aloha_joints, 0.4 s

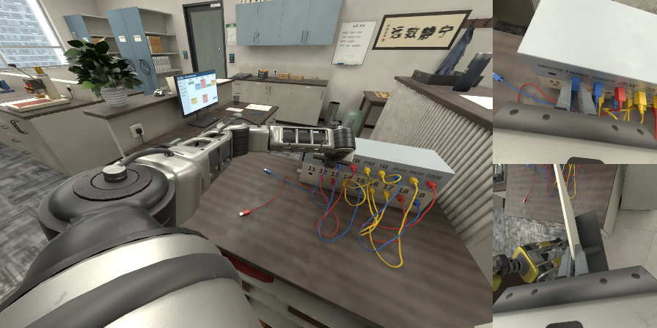R joints 131 65 -121 81 -41 88 -35, 451 -325 328, 4 58 -81, 77 -54 -34, 4. L joints 76 42 -81 79 38 -73 74, 644 321 150, 60 35 -72, 50 -86 -1, 14. Torso joints 461. Base. Head 55 35. Camera 88 71 502, 47 67 -57, 82 -57 0
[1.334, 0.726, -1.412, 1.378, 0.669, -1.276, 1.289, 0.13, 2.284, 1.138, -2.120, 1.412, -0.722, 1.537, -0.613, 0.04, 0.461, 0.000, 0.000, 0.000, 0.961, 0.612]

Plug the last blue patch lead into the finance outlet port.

[1.327, 0.738, -1.411, 1.400, 0.647, -1.273, 1.307, 0.25, 2.285, 1.138, -2.119, 1.407, -0.716, 1.544, -0.611, 0.00, 0.461, 0.000, 0.000, 0.000, 0.960, 0.612]
